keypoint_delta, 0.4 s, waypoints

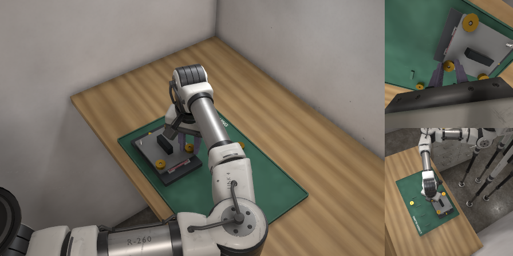R -3 768 650, 0 100 0, -95 0 30, 27. Base. Camera 819, 0 73 68, 100 -1 0

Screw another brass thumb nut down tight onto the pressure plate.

R500500500485500501516500499 B500500500
